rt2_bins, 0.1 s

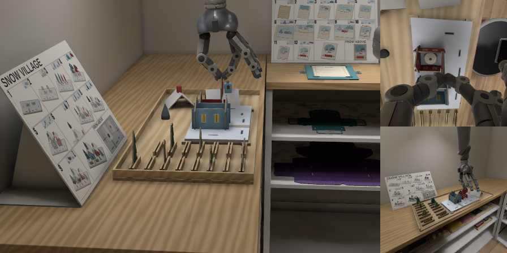R 557 -125 148, -8 1 -100, -100 6 8, 0, tips 0 -10 175, 30 100 174, 0 9 177, -30 98 175. Base. Camera 525 1552 531, 7 -95 -31, -100 -7 -2

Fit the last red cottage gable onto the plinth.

0 128 128 127 128 128 128 255 128 128 128 128 128 128 128 128 128 128 125 130 128 128 128
